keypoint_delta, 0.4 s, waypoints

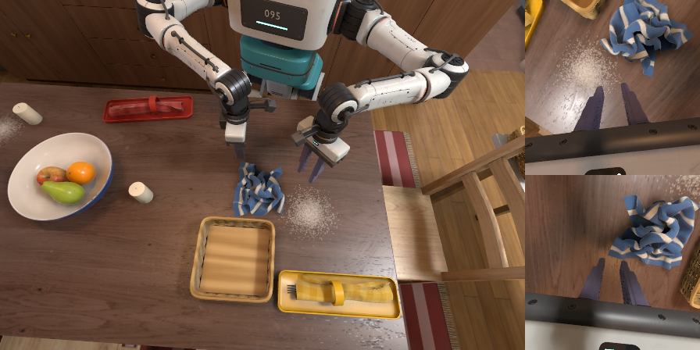R -57 656 397, 0 100 0, -6 0 -100, 29. L 142 635 307, -7 99 -14, -64 6 76, 34. Base. Camera 754, 2 90 43, 100 -2 0

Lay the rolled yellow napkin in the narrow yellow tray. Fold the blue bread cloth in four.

R500500500 L452512533532502531484505517
